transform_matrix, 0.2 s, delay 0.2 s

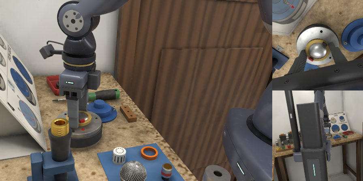R 518 -40 63, -1 0 -100, -9 -100 0, 57. Camera 401 496 392, -1 -91 -42, -99 -3 11
matrix: 0.996 -0.088 -0.008 0.518 -0.088 -0.996 -0.003 -0.040 -0.007 0.004 -1.000 0.063; gripper: 0.057

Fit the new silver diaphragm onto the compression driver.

matrix: 0.996 -0.088 -0.007 0.518 -0.088 -0.996 -0.003 -0.040 -0.006 0.004 -1.000 0.059; gripper: 0.055
